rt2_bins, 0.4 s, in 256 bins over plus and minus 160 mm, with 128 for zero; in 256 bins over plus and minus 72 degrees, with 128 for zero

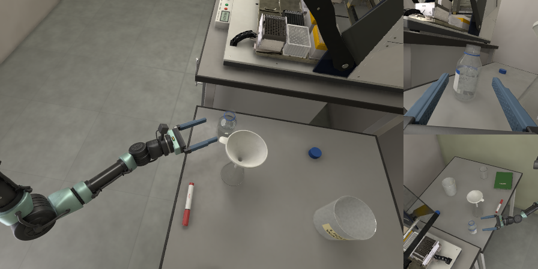R 538 178 82, 94 34 0, 34 -93 10, 80. Camera 456 -203 713, 8 50 -86, 100 -7 5

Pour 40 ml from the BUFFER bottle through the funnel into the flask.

0 136 135 124 136 131 128 0
